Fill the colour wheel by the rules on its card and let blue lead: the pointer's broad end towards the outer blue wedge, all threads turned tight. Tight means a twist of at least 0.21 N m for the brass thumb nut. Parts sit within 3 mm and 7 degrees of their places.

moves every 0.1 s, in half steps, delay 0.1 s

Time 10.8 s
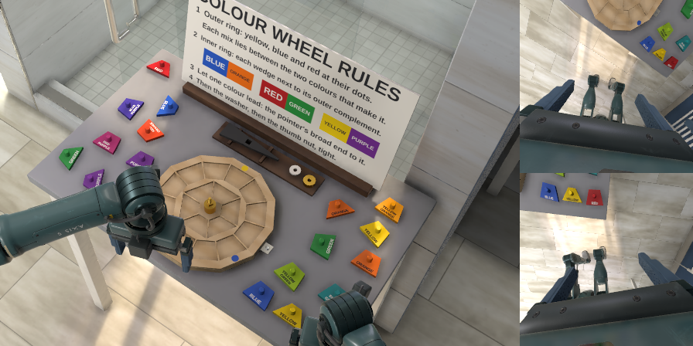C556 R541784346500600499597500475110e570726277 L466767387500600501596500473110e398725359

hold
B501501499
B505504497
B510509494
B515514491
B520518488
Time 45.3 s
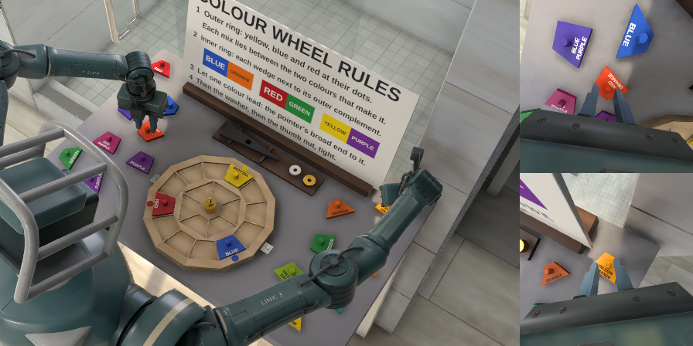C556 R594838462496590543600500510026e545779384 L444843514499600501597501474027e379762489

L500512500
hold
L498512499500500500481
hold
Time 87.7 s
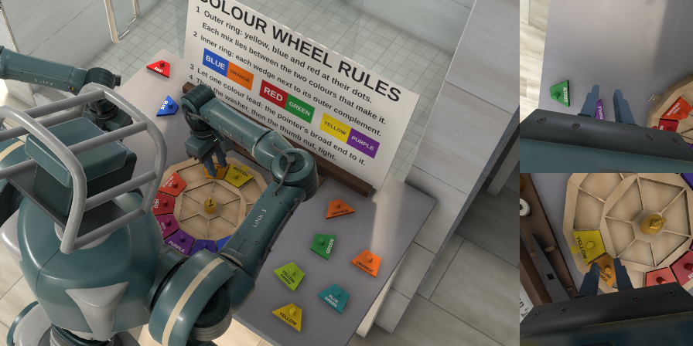C556 R491838480516598485437499422026e531770433 L426836496500600501591501458027e353764496

R586476439506504506500
R592484433506504509500
R593492432506504509500
R593498432504504508500
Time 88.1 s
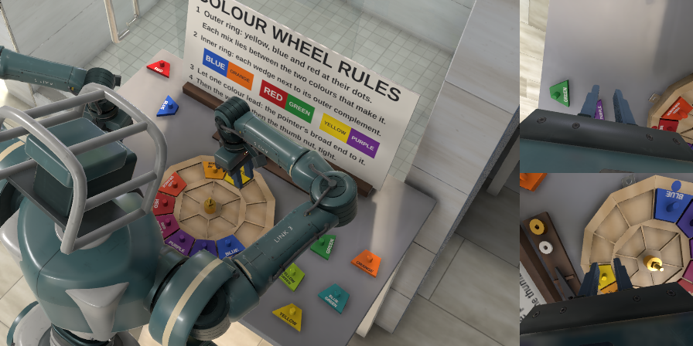C556 R508832467511599490435499424026e549767416 L426836496500600501591501458027e353764496

R592504433504504508500
R594508433506504506500
R592512433507504507500
R591516435507504507500e527508386
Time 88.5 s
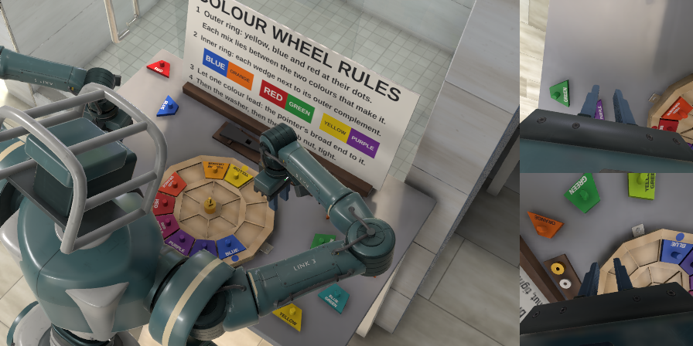C556 R528833453505600494433499426026e562769392 L426836496500600501591501458027e353764496

R586518439506504506500
R573520447504504505500
R552524460502504504500
R533522476
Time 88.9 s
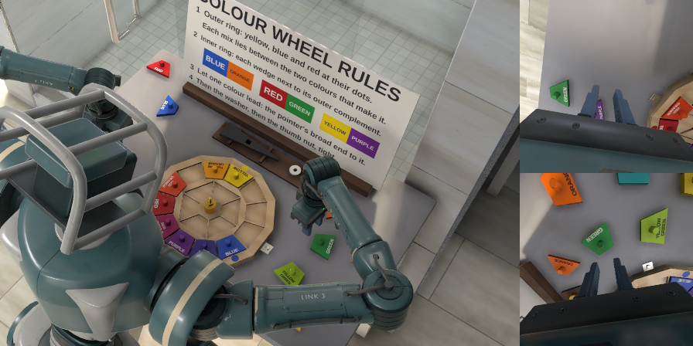C556 R545837440500600499431499428026e567771369 L426836496500600501591501458027e353764496

R515512491500500500500
hold
hold
hold
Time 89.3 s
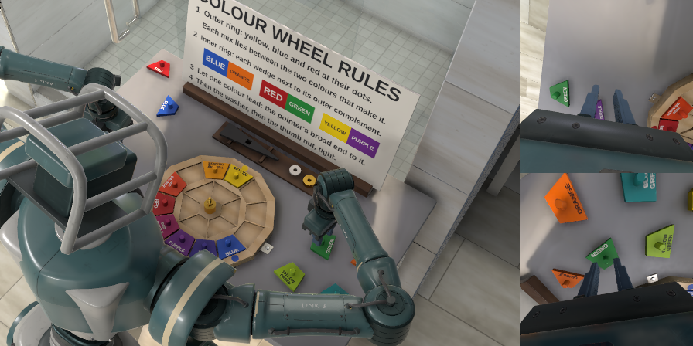C556 R550839437499600500430499428026e567773365 L426836496500600501591501458027e353764496

R500522500
R500540500
R498538499
R499524502
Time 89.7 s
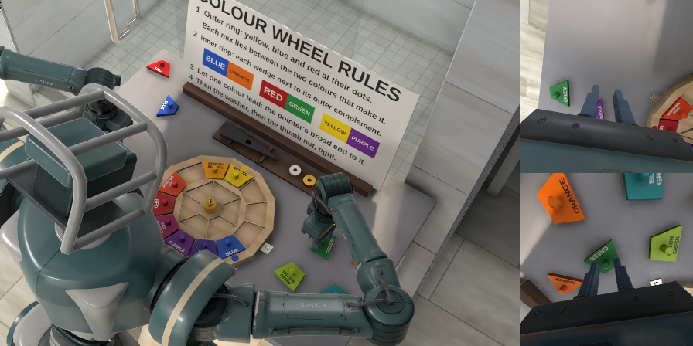C556 R550845437499600500430499428026e567774365 L426836496500600501591501458027e353764496

hold
hold
R500504500502500501481
hold
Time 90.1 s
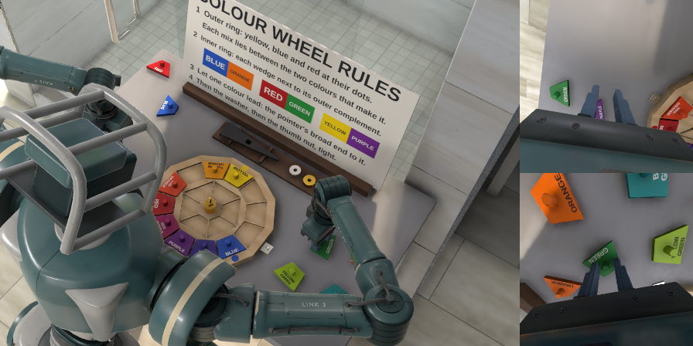C556 R550846437499600500430499428026e567775366 L426836496500600501591501458027e353764496

R500504500500500500500
hold
hold
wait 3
R491484503
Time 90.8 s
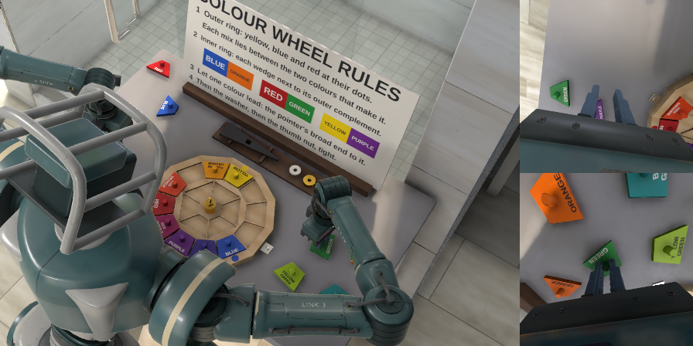C556 R549846437499600500430499428011e567775366 L426836496500600501591501458027e353764496

R476464511498496499500
R450454525499490497500
R425456537499486494500e496476564
R405466546499484494500e489478589
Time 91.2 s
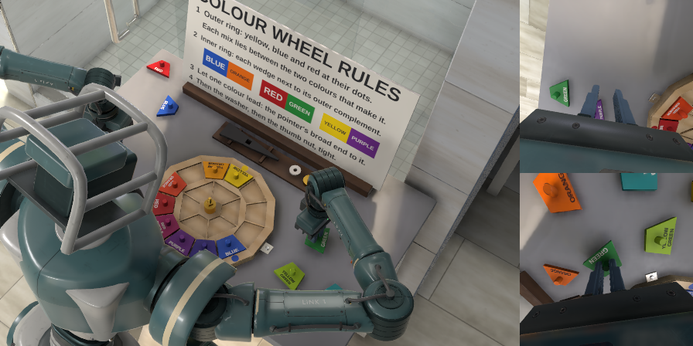C556 R544840439500600500433500426011e567774369 L426836496499600501591501458027e353764496

R396480549500482493500e483482599
R397494547500482493500e475490603
R408502542499484494500e471496596
R430514533499488497500e474504572
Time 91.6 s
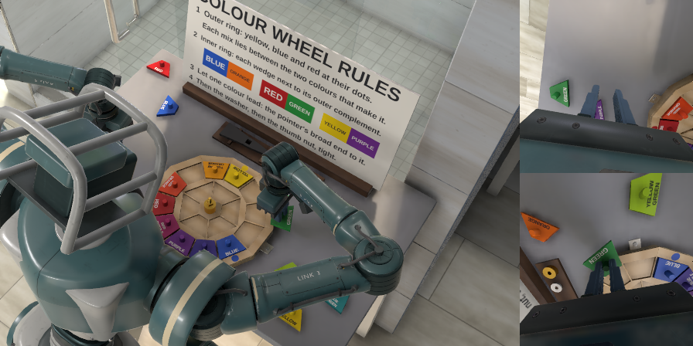C556 R523836449506600499443503418011e563770390 L426836496499600501591501458027e353764496

R454522522501492498500e481510547
R479516510501496498500e489506524
hold
hold
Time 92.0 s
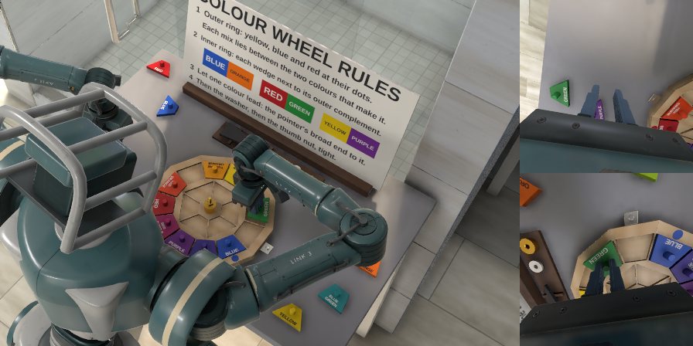C556 R512839454508600499448504414011e559771401 L426836496499600501591501458027e353764496

R500498500
R498500499
R498506499
R498512499
R500512500
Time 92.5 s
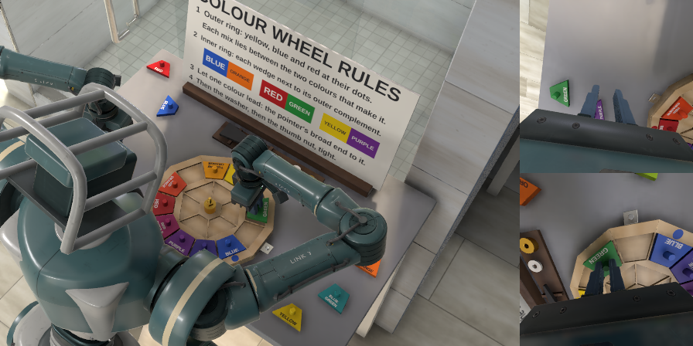C556 R512839454508600500448504414011e559771401 L426836496500600501591501458027e353764496

R497508501
R493504500
R490502501
R493504500501500506500
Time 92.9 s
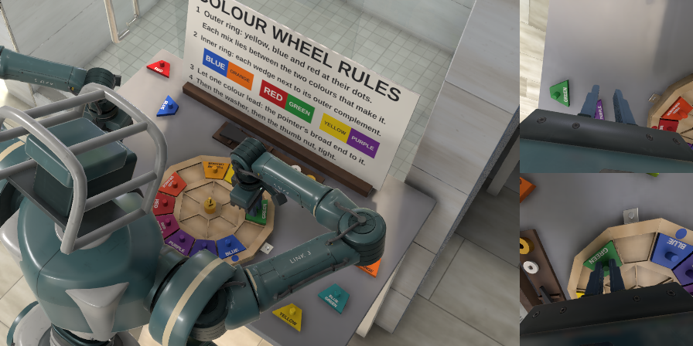C556 R511841454508600500448504414011e558772402 L426836496500600501591501458027e353764496

R497504501501500513500
R500506500500500514500
R500506500501500510500
R500504500501500506500
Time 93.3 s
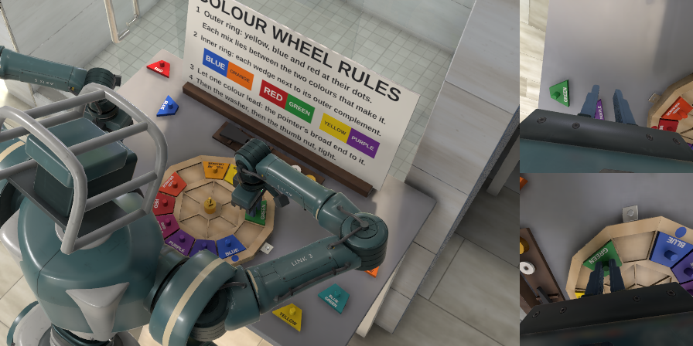C556 R511842454502600500448501415011e560773400 L426836496500600501591501458027e353764496

hold
hold
R500500500500500500515
hold
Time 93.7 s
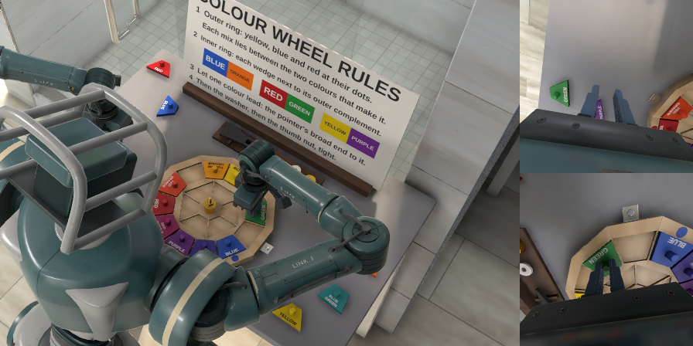C556 R511842454499600501448500415011e560774399 L426836496500600501591501458027e353764496

hold
hold
R501498498
R504478498
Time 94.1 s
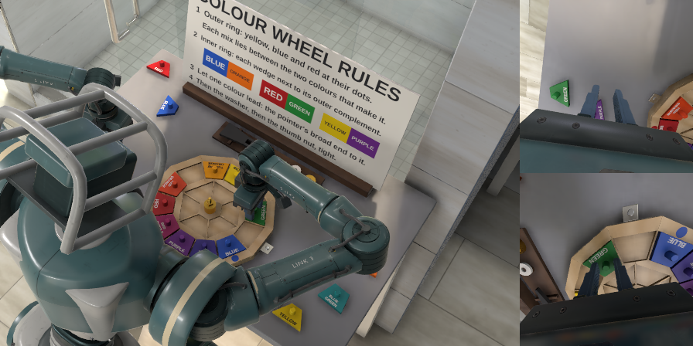C556 R511842454499600501448500415026e560774399 L426836496500600501591501458027e353764496

R513458494
R546460480
R584472464500502500500
R609484454
